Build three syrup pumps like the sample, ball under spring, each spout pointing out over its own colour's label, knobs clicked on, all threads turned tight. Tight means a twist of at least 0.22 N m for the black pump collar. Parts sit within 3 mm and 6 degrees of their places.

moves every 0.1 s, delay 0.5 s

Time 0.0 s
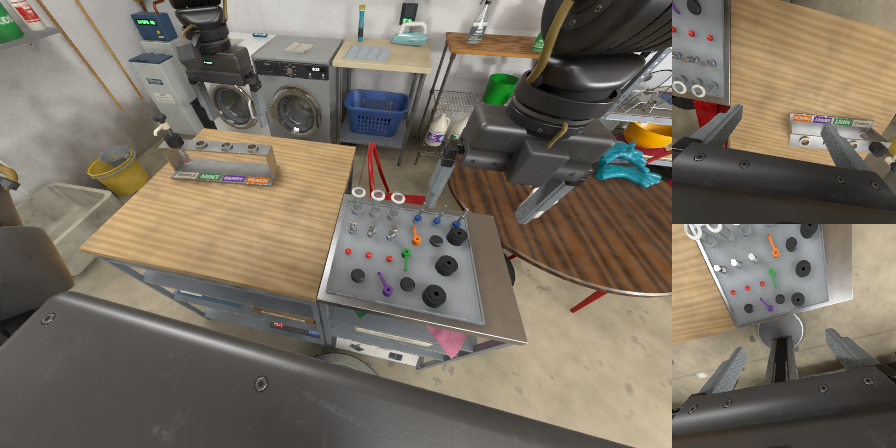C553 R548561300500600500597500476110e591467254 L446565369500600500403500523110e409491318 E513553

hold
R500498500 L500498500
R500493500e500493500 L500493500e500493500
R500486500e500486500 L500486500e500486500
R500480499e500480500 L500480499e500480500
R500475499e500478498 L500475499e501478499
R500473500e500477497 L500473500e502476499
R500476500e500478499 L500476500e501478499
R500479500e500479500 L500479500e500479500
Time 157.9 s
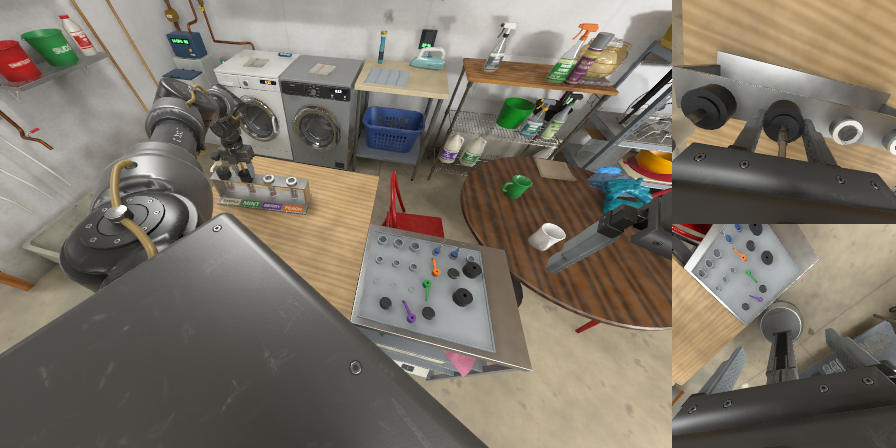C553 R575562269500600500574500433110e592467208 L409652424500600500594500466052e420559366 E542553

hold
hold
L501500500500505500500
L501500500500509500512
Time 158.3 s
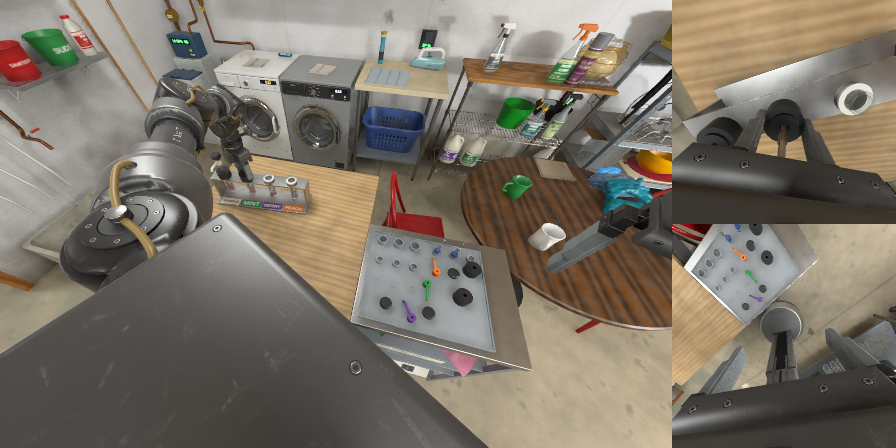C553 R575562269500600500574500433110e592467208 L409652424500600500576500435049e420559366 E542553

hold
hold
hold
hold
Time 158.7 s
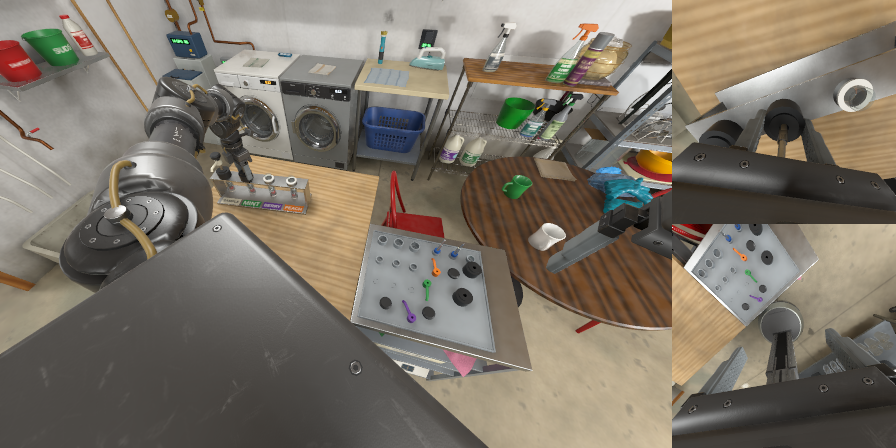C553 R575562269500600500574500433110e592467208 L409652424500600500573500432049e420559366 E542553

hold
hold
L499500500500501500500
hold
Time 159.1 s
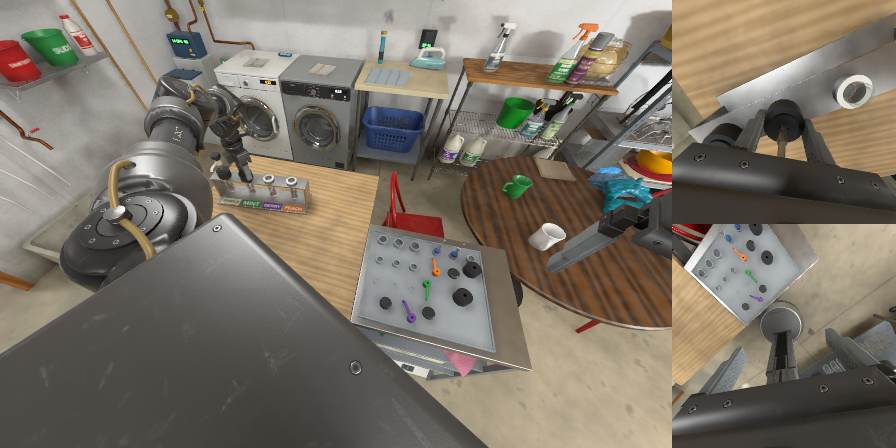C553 R575562269500600500574500433110e592467208 L409652424500600500570500429049e420559366 E542553

hold
hold
L500490499e498497499
L501479499e495491499
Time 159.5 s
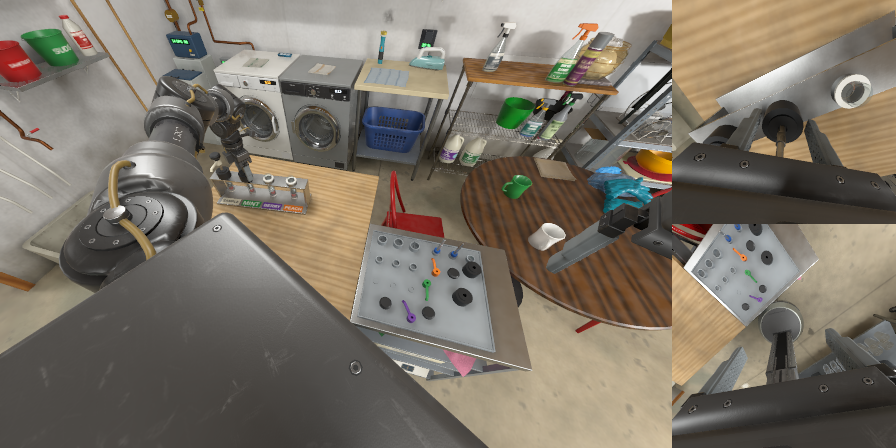C553 R575562269500600500574500433110e591467208 L410652424500600500569500427061e420559366 E542553

L502471499500499500500e493485498
L504467498
L507467497500498500500
L512470496500497500478
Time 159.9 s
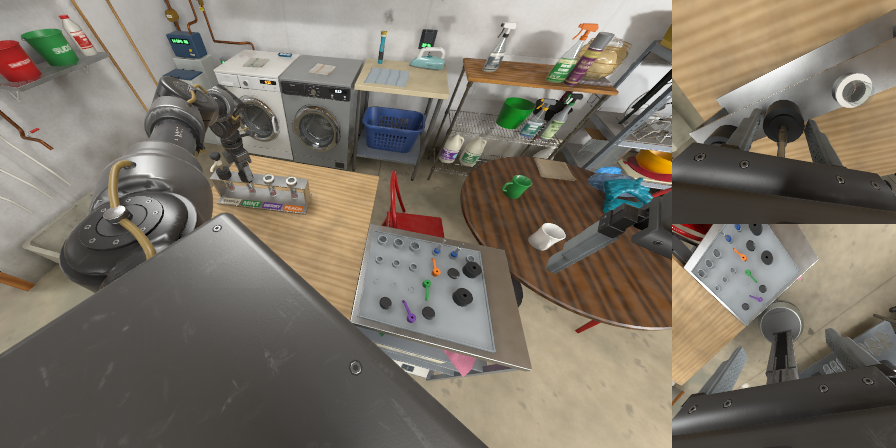C553 R575562269500600500574500433110e591467208 L409651424500600500568500427061e420559366 E542553

L516473494500497500500
L520476493500497500500
L523480492499497500500
L527482491499497500500
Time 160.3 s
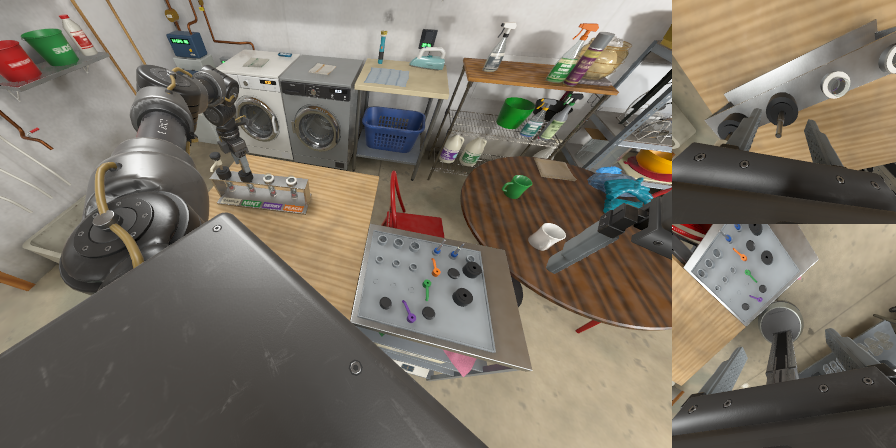C553 R575562269500600500574500433110e591467208 L411638424500600500569500428061e416551365 E542553

L532485490500497500500e498489498
L535488488500497500500
L541490486500497500500
L545493484499496500500e508491503
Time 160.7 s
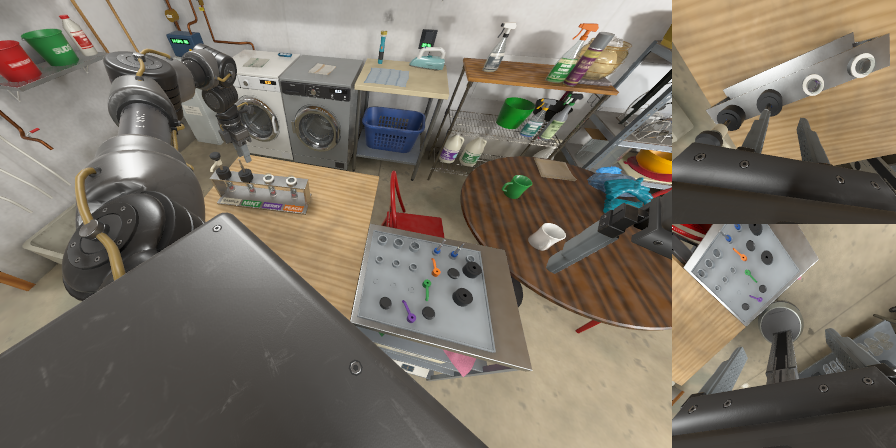C553 R575562269500600500574500433110e592467208 L419627421500600501573500431039e412546362 E542553

L549496482499495500500e511489504
L551498481500495499500e513490505
L551500480500496499500e515493506
L550502480500496499500e520494508
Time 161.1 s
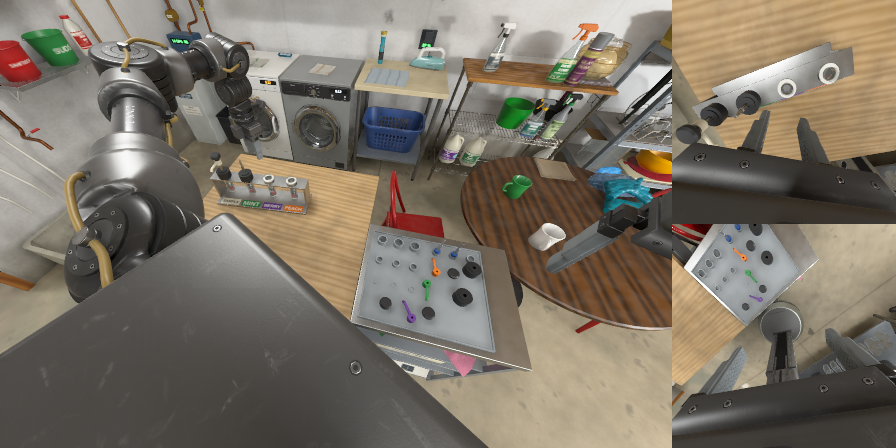C553 R575562269500600500574500433110e591467208 L434622416500600501576501435039e411543362 E542553

L552505478499495500500
L553506477499495500500
L555508475500495499500
L555510473500494499500
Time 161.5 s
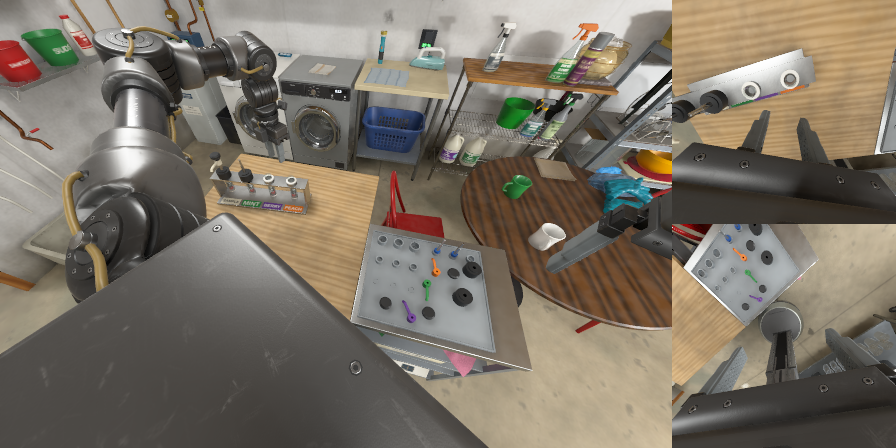C553 R575562269500600500574500433110e591467208 L454621409500600501580501440039e416538364 E542553

L555511471500494500500e538500509
L553511471500495500500e541500508
L553512469500495499500e542502506
L554514466499494499500
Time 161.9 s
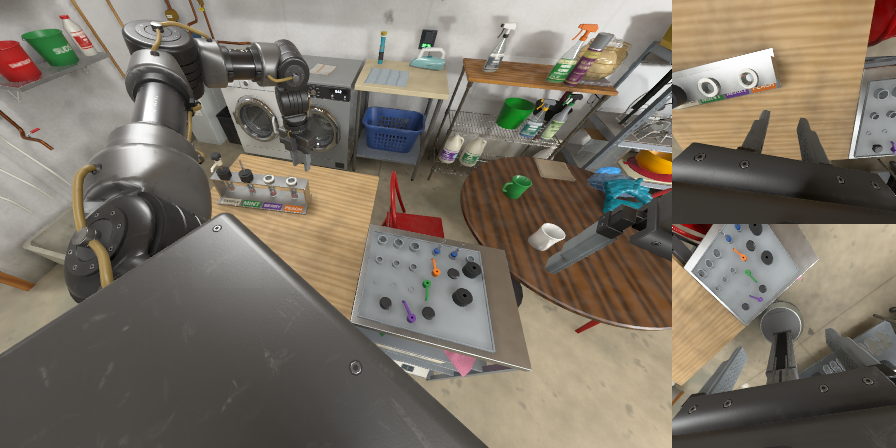C553 R575562269500600500574500433110e591467208 L477624399500600501584501446039e428538368 E542553

L554515465499494500500
L553516465500495500500
L551517464500495499500
L550517462500494499500
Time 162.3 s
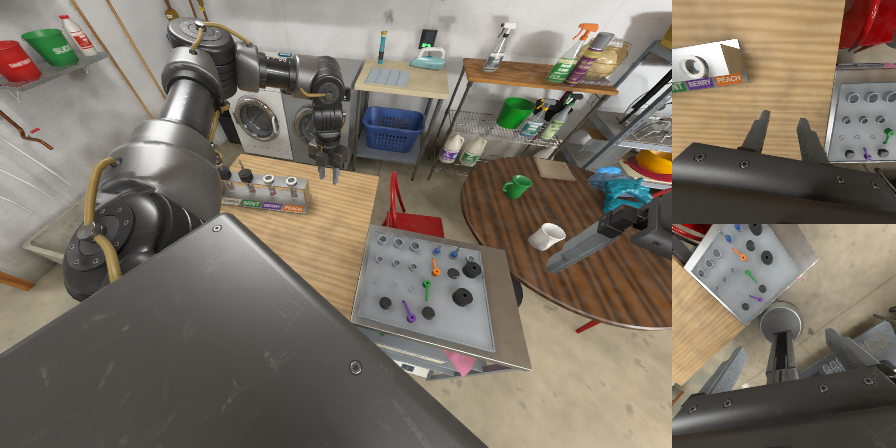C553 R575562269500600500574500433110e591467208 L500629386500600501588501453039e445538371 E542553

L549517460500494500500
L549518459500495500500e554514487
L548519459500495500500e554513483
L547520458500494500500
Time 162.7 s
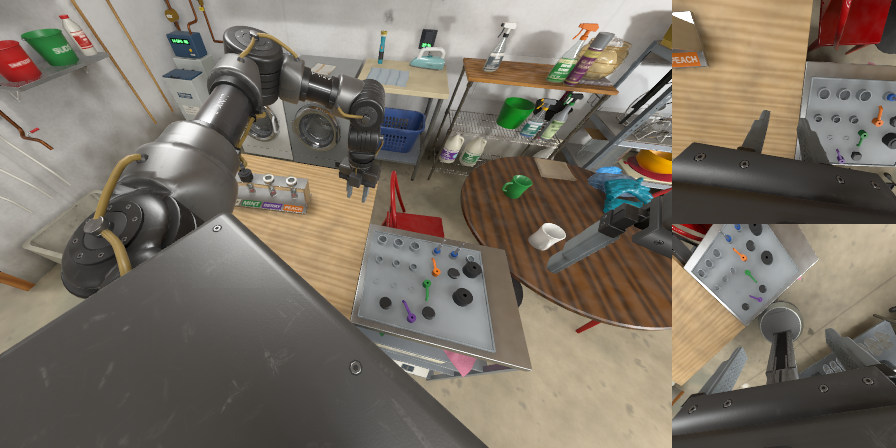C553 R575562269500600500574500433110e591467208 L522635371500600500592500460039e466543371 E542553

L546523457500494499500
L545525457500494499500
L542526460500495499500
L539527462500495500500
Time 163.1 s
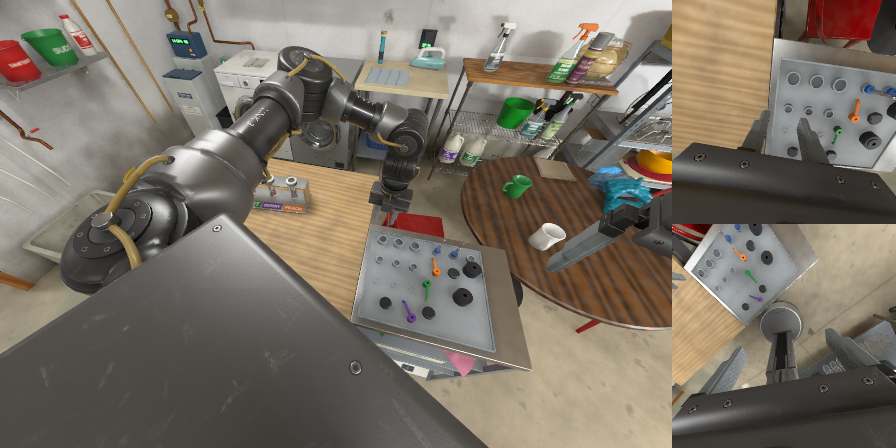C553 R575562269500600500574500433110e591467208 L543643354499600500595501468039e489549366 E542553

L533529467500495500500
L527529473500496499500
L520531480501497499500
L514531486501497499500
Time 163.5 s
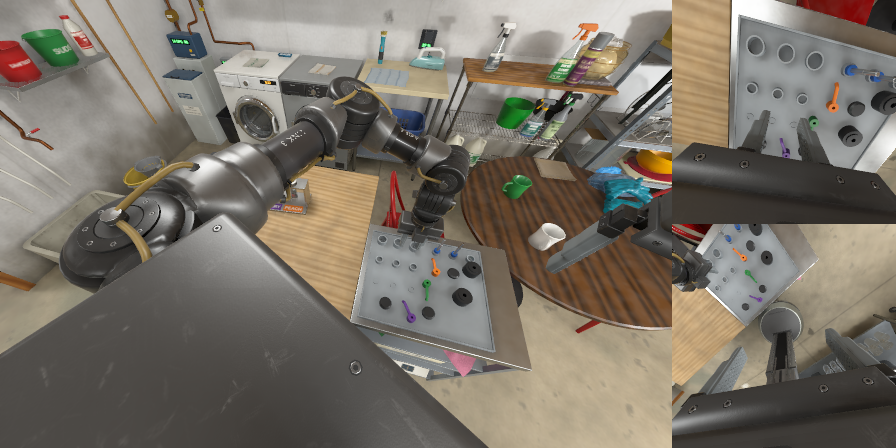C553 R575562269500600500574500433110e591467208 L562654336500600500597500476039e510559354 E542553

L508528492500498500500
L503522497
L501513499
L500506500
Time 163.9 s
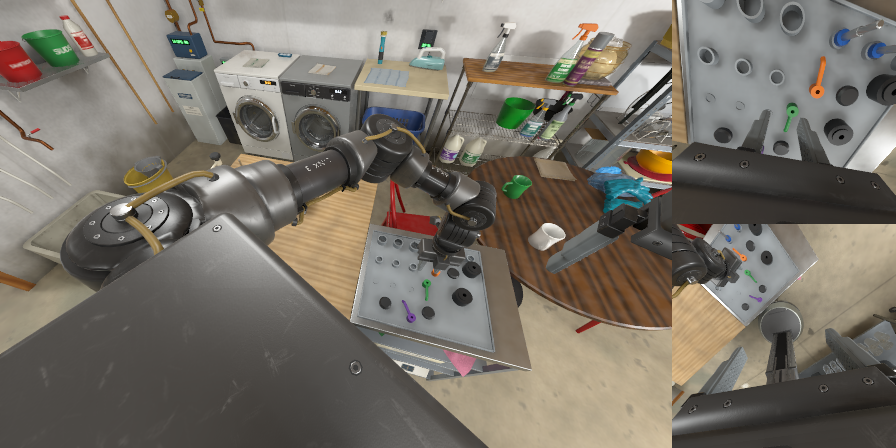C553 R575562269500600500574500433110e591467209 L573666325500600500598500482039e522569342 E542553

L500502500
hold
hold
hold
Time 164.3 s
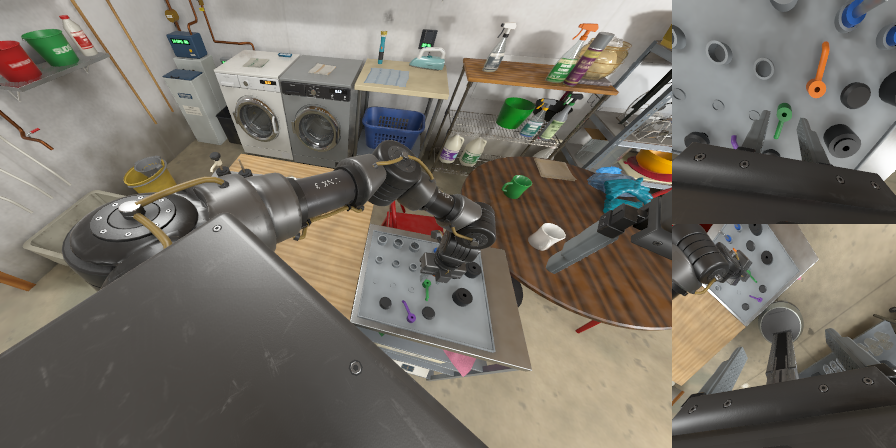C553 R575562269500600500574500433110e591467208 L576676322499600500599501484039e525576336 E542553

L500507501
L500513501
L500515500
L500512500
hold
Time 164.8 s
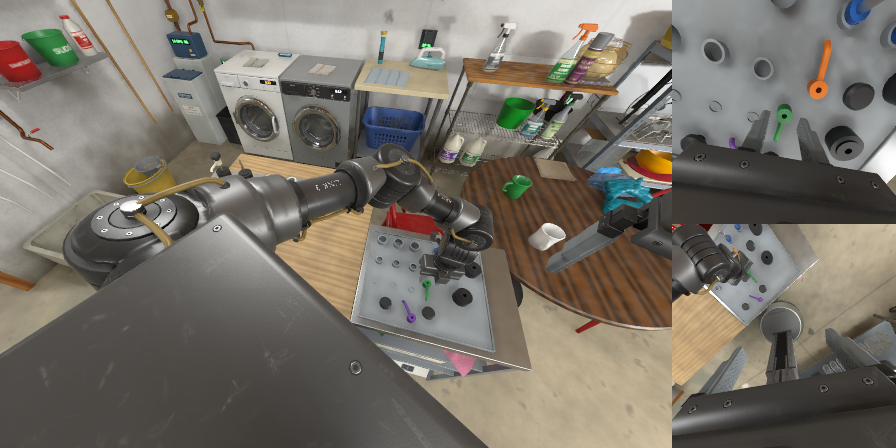C553 R575562269500600500574500433110e591467208 L576676322500600500599500484039e525576336 E542553

L500502500
hold
L500500500500500500480
hold
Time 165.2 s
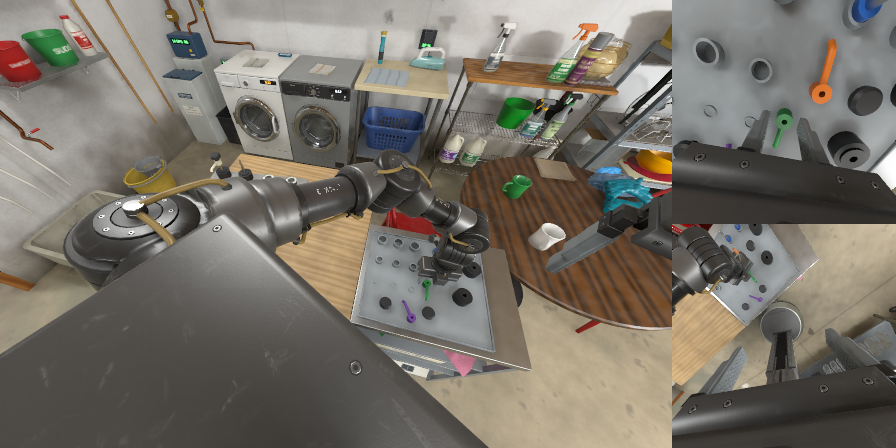C553 R575562269500600500574500433110e591467208 L576681323500600500599500484039e526580333 E542553

hold
hold
hold
hold
L500500500500500500494
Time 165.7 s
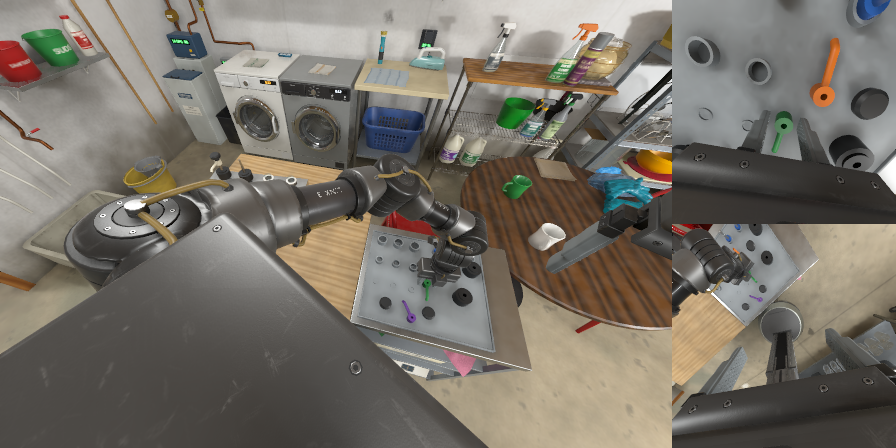C553 R575562269500600500574500433110e591467208 L576682323500600500599500484039e526580333 E542553

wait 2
L498492501
L496483503
L489476511
L480473519
L471473528500499500500
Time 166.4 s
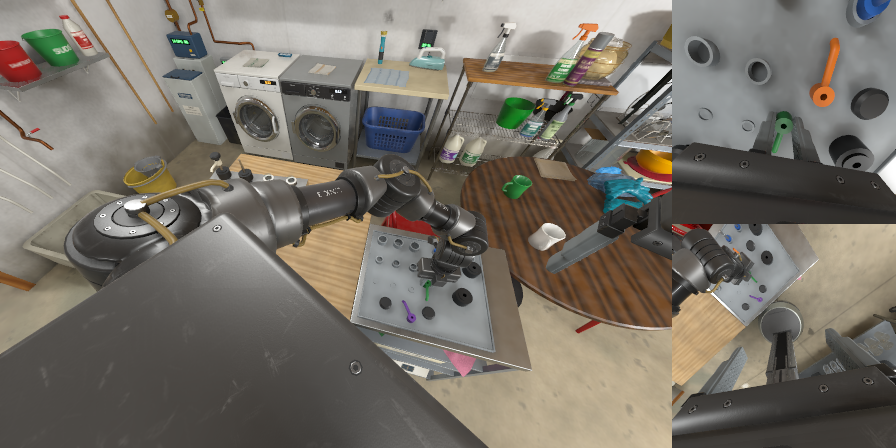C553 R575562269500600500574500433110e591467208 L576682323500600500599500484023e526580333 E542553

L464474535
L458477540
L455479541499499500500
L453481542e450480533
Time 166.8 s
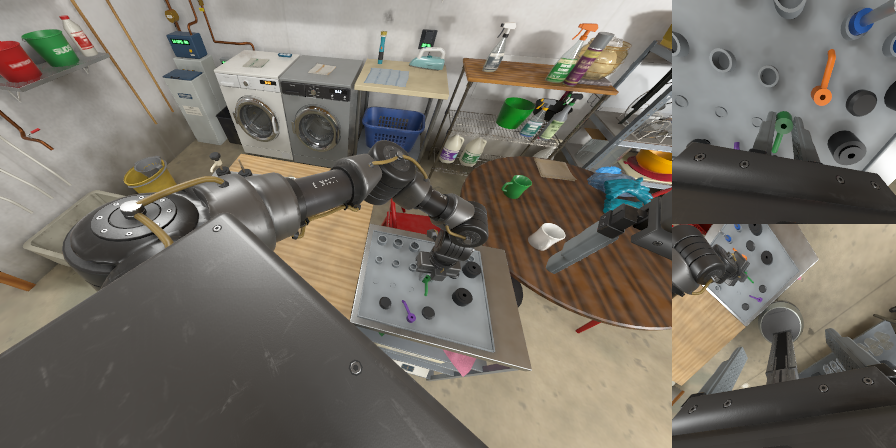C553 R575562269500600500574500433110e591467209 L571673327500600501599500484023e520574342 E542553

L452483542
L451484541
L451484540500499501500
L451485540
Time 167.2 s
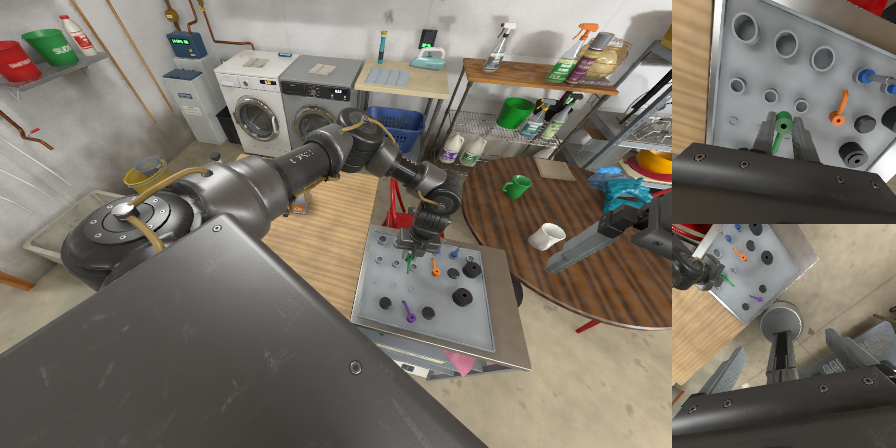C553 R575562269500600500574500433110e591467208 L555663343500600500599500485023e503566358 E542553

L451485538500499500500
L449485537e448483509
L448484536
L449485533
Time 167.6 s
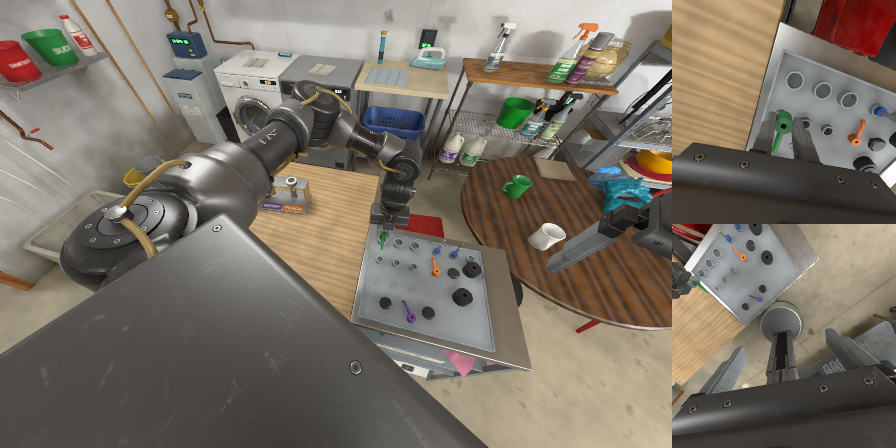C553 R575562269500600500574500433110e591467208 L535656360500600500599500486023e481559368 E542553

L450486531500499501500
L451486529
L451486528
L449485527500499500500
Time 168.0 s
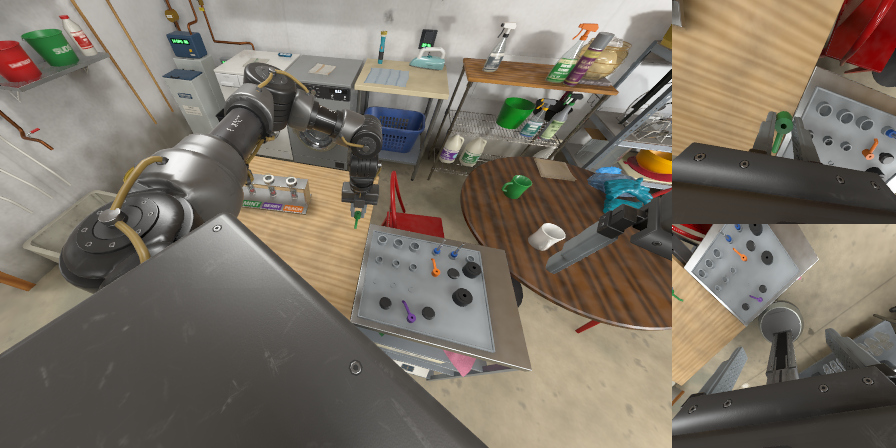C553 R575562269500600500574500433110e592467208 L513650376501600500599499487023e459553372 E542553

L445484527
L443484527
L442484526e463492488
L442485524500499500500e465492487
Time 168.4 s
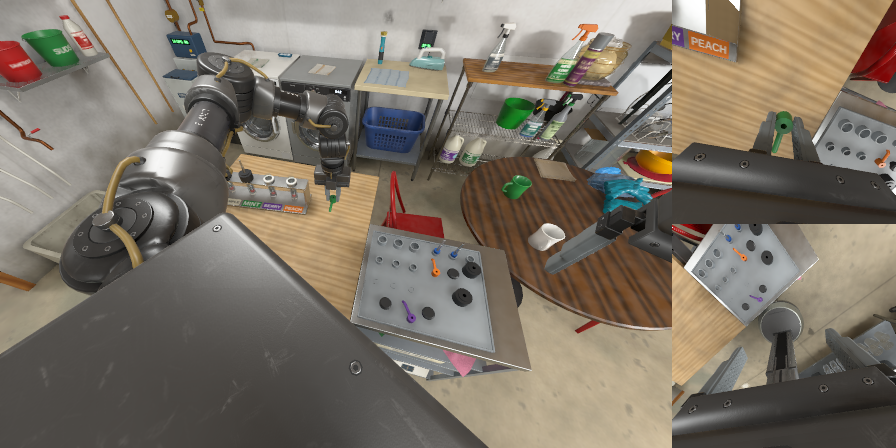C553 R575562269500600500574500433110e592467209 L492644389500600500599500487023e440550371 E542553

L441484523
L440484522501499501500
L441484521501499501500
L440485521
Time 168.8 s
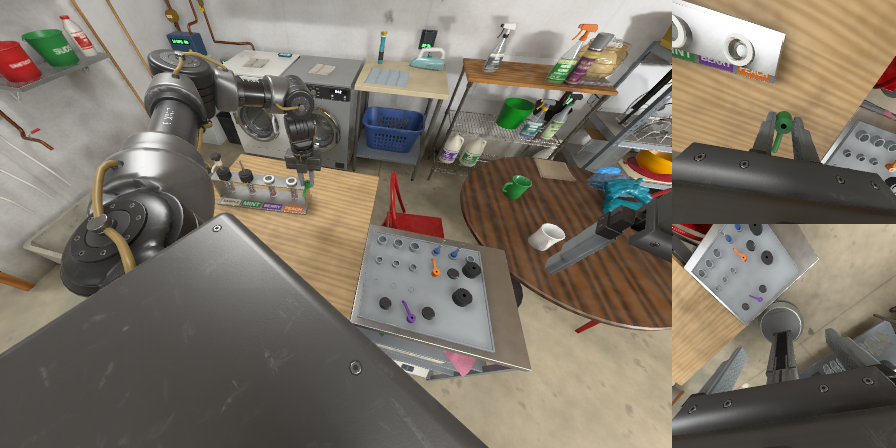C553 R575562269500600500574500433110e592467208 L469638400501600500599499488023e423547367 E542553

L441485520500499501500
L443486518
L448488516500499501500
L456492514
